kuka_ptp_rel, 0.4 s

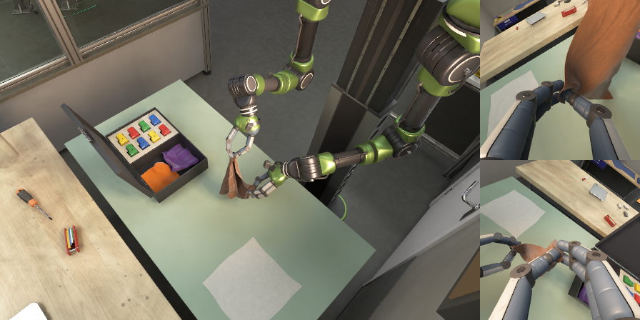R joints -1 -9 129 40 -100 45, 500 -119 1171, 73 20 -65, 54 -75 38, 0, tips 0 -5 146, 12 4 147, -12 4 147. L joints -25 -13 105 36 -55 44, 494 -11 1030, 81 -22 -54, -47 -80 -37, 0, tips 0 8 146, 12 -2 148, -12 -4 148. Torso joints 841. Base. Camera 928 346 2084, -39 -39 -83, -74 67 3

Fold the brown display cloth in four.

; hold
